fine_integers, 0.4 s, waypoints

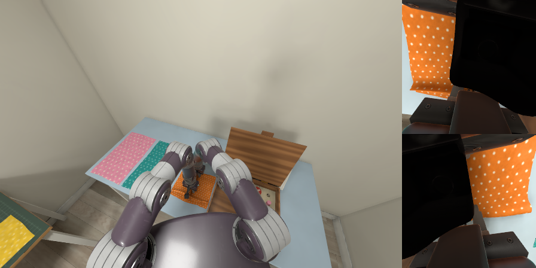R 483 -52 13, 0 0 -100, 48 87 0, 20. L 380 3 14, 1 -1 -100, -49 -87 0, 23. Base. Camera 20 -11 933, 68 -9 -72, -14 -99 0
48282,-5184,1343,7855,30403,22,1976,37965,335,1350,30360,-7980,165,2279,0,0,0

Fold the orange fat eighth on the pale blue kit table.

48087,-5261,762,7865,30457,21,567,37855,449,882,30364,-7979,148,661,5,1,0
